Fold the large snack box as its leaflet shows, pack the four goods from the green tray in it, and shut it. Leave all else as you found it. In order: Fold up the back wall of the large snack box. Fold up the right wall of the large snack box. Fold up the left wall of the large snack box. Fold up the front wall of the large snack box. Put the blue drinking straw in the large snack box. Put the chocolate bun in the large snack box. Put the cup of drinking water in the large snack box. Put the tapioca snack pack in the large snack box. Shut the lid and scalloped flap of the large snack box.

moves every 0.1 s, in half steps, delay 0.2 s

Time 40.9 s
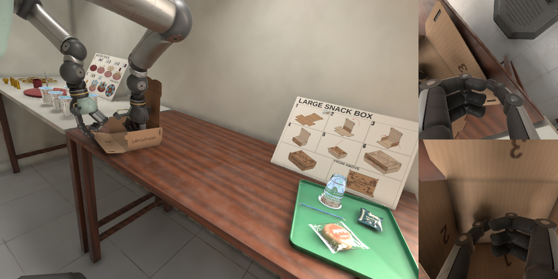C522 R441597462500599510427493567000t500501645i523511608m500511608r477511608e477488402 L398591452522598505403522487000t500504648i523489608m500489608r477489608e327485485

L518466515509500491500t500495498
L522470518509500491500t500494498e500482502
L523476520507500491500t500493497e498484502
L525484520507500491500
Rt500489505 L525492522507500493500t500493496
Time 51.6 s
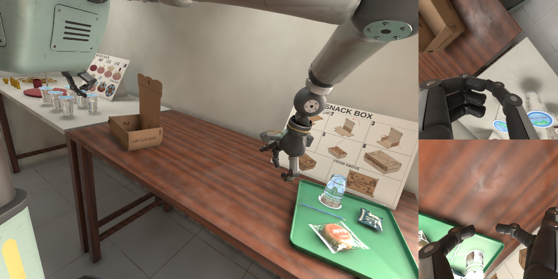C522 R572582391497599516491483598029t500472628i523600631m500519631r477600631e550481316 L369565496529595511405530491000t500500645i523489608m500489608r477489608e296469441

R586512453494530497500
R573512463496524497500t500505500
R551508474496518497500t500500499i500502498m500499499r500502498
R524502488t500502498i500501499m500495498r500501499
Rt500502500i500502498m500500501r500502498
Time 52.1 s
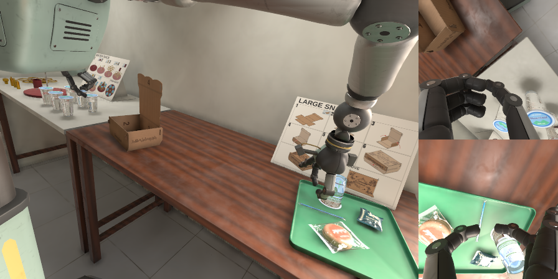C522 R594586379501599513517487598022t500478629i523601631m500518631r477601631e551481320 L369565496529595511405530491000t500500645i523489608m500489608r477489608e296469441

Rt500501500m500498500
Rt500502501i500504497m500502501r500504496
hold
Rt500501500m500502500
R494498501i500501499
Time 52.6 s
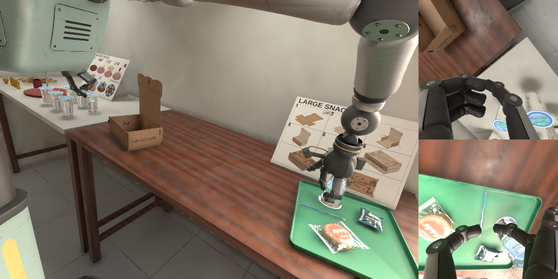C522 R596586379502599512519488597018t500480629i523601631m500516630r477600631e551481320 L369565496529595511405530491000t500500645i523489608m500489608r477489608e296469441

hold
hold
hold
R505474521501494504500
R515452545504488511500
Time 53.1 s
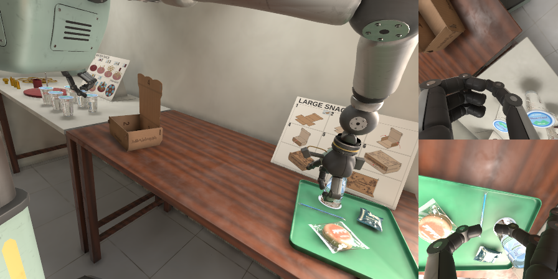C522 R595586379502599512519488597019t500481629i523603629m500518630r477600631e551481320 L369565496529595511405530491000t500500645i523489608m500489608r477489608e296469441

R531434558507484517500
R548432554509484520500
R571454538502486511500
R591486516494488497500
R593520513490490486500
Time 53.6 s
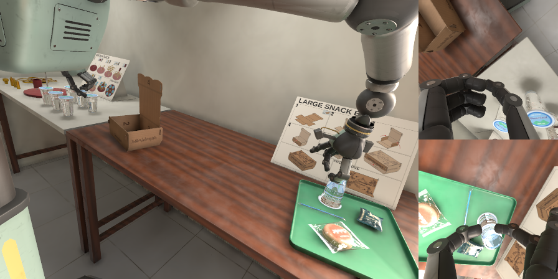C522 R604573391489598517509484598019t500481629i523603629m500518630r477600631e557476341 L369565496529595511405530491000t500500645i523489608m500489608r477489608e296469441

R586546518487494480500
R564562520489496482500
R538564516492498489500
R517542507
R504514499499500496500r500502498
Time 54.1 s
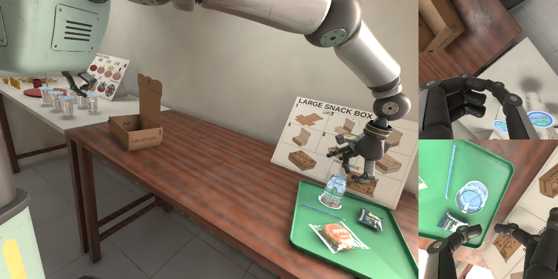C522 R626583396498600507501493600019t500481629i523603629m500518630r477600631e554488374 L369565496529595511405530491000t500500645i523489608m500489608r477489608e296469441

hold
Rr500504496
Rr500504496
R498498500
R493484495500500500500
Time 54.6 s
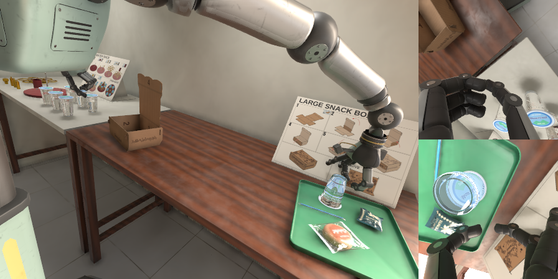C522 R627586396500600506501494600019t500481629i523603629m500518630r477600632e554490375 L369565495529595511405530491000t500500645i523489608m500489608r477489608e296469441

R480460487502500502500r500502498
R463440478503500507500r500504496
R447432474503500509500
R433440473502500511500r500504496
R419458477504502513500
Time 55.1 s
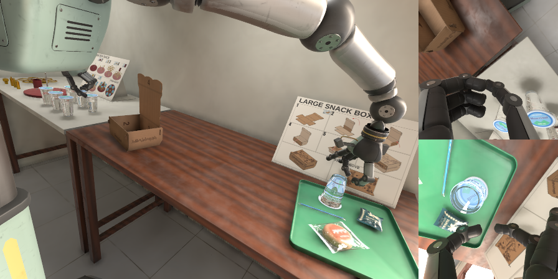C522 R622578394497600507501493600019t500481629i523603629m500518630r477600632e558478360 L369565496529595511405530491000t500500645i523489608m500489608r477489608e296469441

R414490480504506511500
R418524483505510509500
R428550479504514501500
R442562469501518492500e483514428
R460554461500520488500e480518434
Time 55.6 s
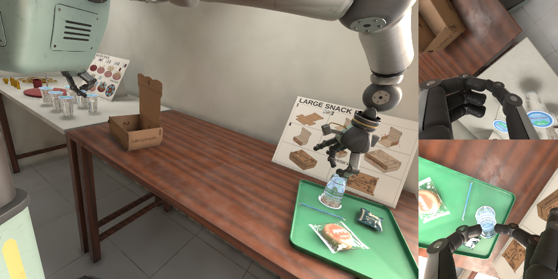C522 R602575388490599511507489599019t500481629i523603629m500518630r477600632e556477334 L369565496529595511405530491000t500500645i523489608m500489608r477489608e296469441

R479536456502518486500e481512440
R492518460502514488500
R497504479
hold
hold
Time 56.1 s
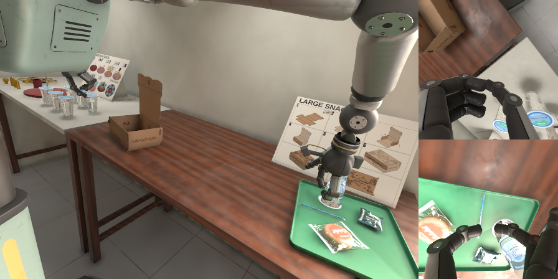C522 R595586379503599512521488597019t500481629i523603629m500518630r477600632e551479320 L369565495529595511405530491000t500500645i523489608m500489608r477489608e296469441

hold
R498454498
R498410498
R497392495
R496402497498492500500e496474489
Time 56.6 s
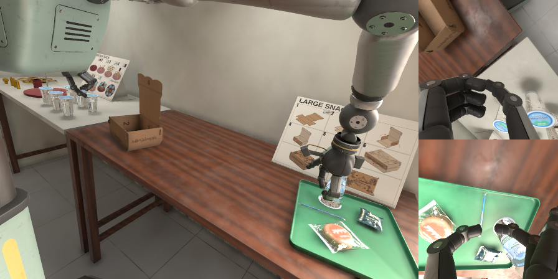C522 R595580379503599512520487597019t500481629i523603629m500518630r477600632e550478317 L369565496529595511405530491000t500500645i523489608m500489608r477489608e296469441

R498438502497456495500e502468502
R498478502497418491500
R498498500498398488500
R498498498498390488500
R498498498496390485500
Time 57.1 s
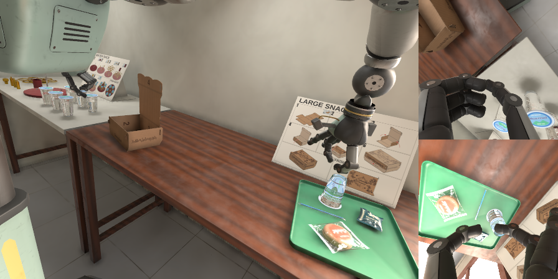C522 R595564379502599512479489597019t500481629i523603629m500518630r477600632e549472315 L369565496529595511405530491000t500500645i523489608m500489608r477489608e296469441

R498498500498390486500e502494502
R496498499498390488500
R498498498498390488500
R498498498496390485500
R502498498498394486500e502494502
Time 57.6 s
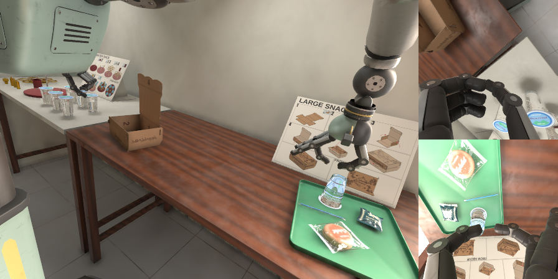C522 R595564379502599512405498531019t500481629i523603629m500518630r477600632e550469316 L369565496529595511405530491000t500500645i523489608m500489608r477489608e296469441

R525500496502424490500
R554504492505462497500
R570524479510478500500
R576542467516480501500
R572558467514478498500
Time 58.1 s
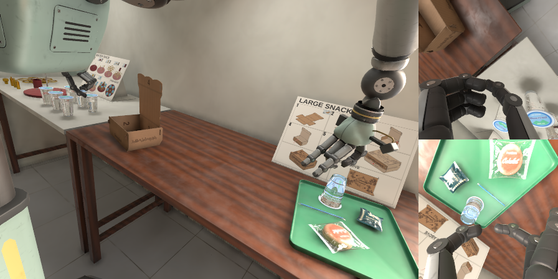C522 R603565378501599515407506465019t500481629i523603629m500518630r477600632e552469321 L369565496529595511405530491000t500500645i523489608m500489608r477489608e296469441

R564568478509474497500
R551562496499470496500
R541548512489468492500
R531532523485468494500
R524518528483470495500e504548616
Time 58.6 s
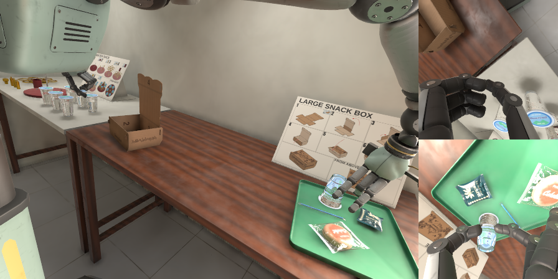C522 R621581373497598521418510443019t500481629i523603629m500518630r477600632e557478340 L369565496529595511405530491000t500500645i523489608m500489608r477489608e296469441

R519508531481470495500
R520498538481470495500
R514496539482470497500
R512492540484468498500
R508500526488470498500
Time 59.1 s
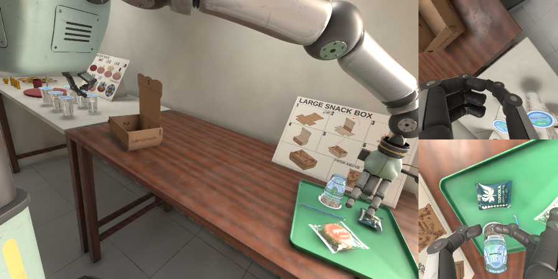C522 R627585382497600504438501421019t500481629i523603629m500518630r477600632e554492372 L369565496529595511405530491000t500500645i523489608m500489608r477489608e296469441

R502508512492476501500
R500508502496486501500
hold
hold
hold
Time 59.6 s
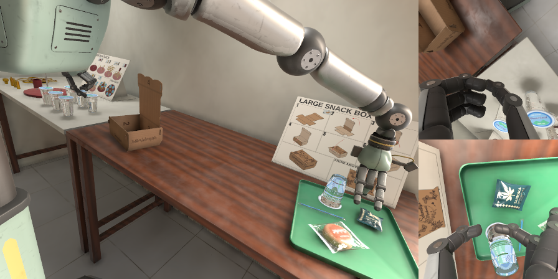C522 R629586387496600495456494410019t500481629i523603629m500518630r477600632e551497377 L369565495529595511405530491000t500500645i523489608m500489608r477489608e296469440

hold
hold
R496496497
R495496495
hold
hold
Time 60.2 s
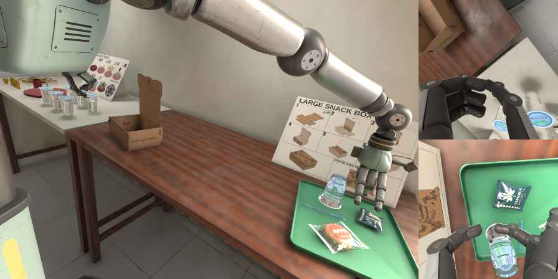C522 R629586387497600495456494411019t500481629i523603629m500518630r477600632e551497377 L369565496529595511405530491000t500500645i523489608m500489608r477489608e296469440

R496496499
hold
R496488487
R492472462500500498500
R485458441e522446465
R471450439500502500500e533418420
